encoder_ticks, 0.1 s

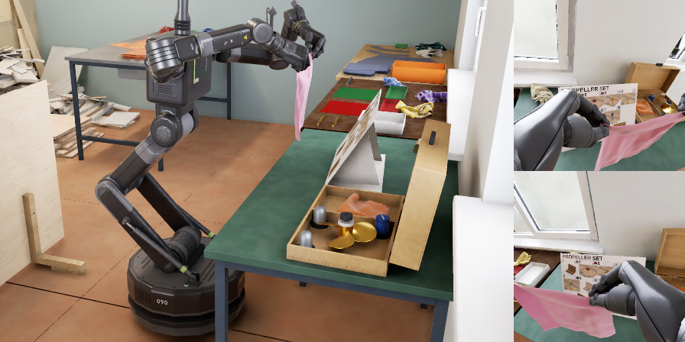R joints 128 63 -107 101 115 -46 51, 514 -190 1190, -1 70 -71, 100 0 -1, 0, tips 19 44 126, 26 54 126, 8 51 126, -10 43 56, -22 42 51. L joints 79 37 -43 107 71 -75 79, 509 54 1189, 1 -74 -67, -100 -1 0, 0, tips 18 -42 125, 25 -53 126, 7 -47 124, -10 -43 56, -22 -42 51. Torso joints 283. Base. Camera 910 -2092 1556, -25 90 -36, 96 28 2
3503,2761,832,3198,3352,1520,2632,0,19,44,126,26,54,126,8,51,126,-10,43,56,-22,42,51,2950,2468,1562,3270,2859,1192,2943,0,18,-42,125,25,-53,126,7,-47,124,-10,-43,56,-22,-42,51,283,0,0,2048

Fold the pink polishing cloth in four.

3503,2761,832,3197,3353,1520,2631,0,18,69,116,21,40,121,6,40,120,-11,43,56,-22,42,51,2950,2468,1561,3269,2859,1192,2943,0,17,-64,115,21,-41,121,5,-39,119,-10,-44,55,-21,-41,51,283,-4,-46,2049
